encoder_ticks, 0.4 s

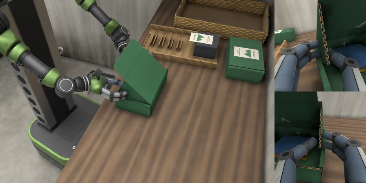R joints -8 -8 66 104 -50 -34, 519 -53 924, 95 29 -14, 31 -94 12, 12, tips 0 -16 144, 12 13 145, -12 13 145. L joints 6 -11 62 112 -51 -51, 510 166 913, 100 -3 -4, -4 -98 -21, 0, tips 0 9 143, 12 -9 144, -12 -7 144. Torso joints 813. Base. Camera 933 -602 1687, -36 56 -74, 84 54 0
1954,1952,2801,3231,1478,1665,12,0,-16,144,12,13,145,-12,13,145,2113,1925,2756,3322,1466,1471,0,0,9,143,12,-9,144,-12,-7,144,813,0,0,2048

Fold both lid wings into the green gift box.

1996,1809,3163,2820,1416,1949,28,0,-23,145,12,22,147,-12,23,147,2113,1927,2753,3317,1469,1475,0,0,2,140,12,2,140,-12,-2,143,813,0,0,2048
